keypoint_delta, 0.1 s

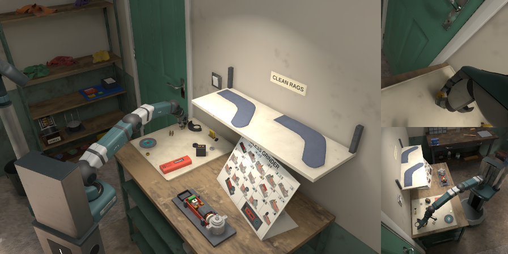R -73 1112 1757, 0 100 0, 54 0 84, 5, tips 15 33 124, 15 63 126, 6 44 68. Base. Camera 1139, -1 54 84, 100 2 0

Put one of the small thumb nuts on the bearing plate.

R501465496502501505496501496t501508498i501491498m500500497 B500500500
